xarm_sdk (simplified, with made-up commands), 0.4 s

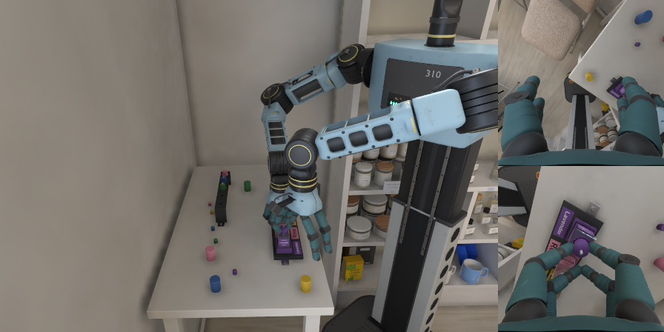R 400 -207 93, 0 0 -100, 99 -15 0, 16, tips 18 -16 130, 19 16 130, -19 6 127, -19 -6 127. L 520 0 242, 0 0 -100, 0 -100 0, 112, tips 19 66 131, 19 -66 131, -19 -66 131, -19 66 131. Base. Camera 958 430 741, -51 -73 -46, -81 59 -4
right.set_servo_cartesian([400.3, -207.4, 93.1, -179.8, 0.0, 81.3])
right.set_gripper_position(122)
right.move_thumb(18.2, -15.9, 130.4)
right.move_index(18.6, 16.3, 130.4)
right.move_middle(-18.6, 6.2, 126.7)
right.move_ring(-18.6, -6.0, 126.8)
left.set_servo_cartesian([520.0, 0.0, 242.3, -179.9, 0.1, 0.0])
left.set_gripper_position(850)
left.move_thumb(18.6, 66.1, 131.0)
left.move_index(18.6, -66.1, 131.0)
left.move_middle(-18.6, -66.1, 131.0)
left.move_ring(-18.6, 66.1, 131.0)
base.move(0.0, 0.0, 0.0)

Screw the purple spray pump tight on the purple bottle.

right.set_servo_cartesian([387.1, -198.0, 93.2, -179.7, 0.0, 30.0])
right.set_gripper_position(7)
right.move_thumb(18.3, -5.5, 126.7)
right.move_index(18.6, -0.5, 123.4)
right.move_middle(-18.6, 0.3, 123.9)
right.move_ring(-18.6, -0.2, 124.1)
left.set_servo_cartesian([519.9, 0.1, 242.5, -180.0, 0.2, 0.0])
base.move(0.0, -0.1, 0.0)
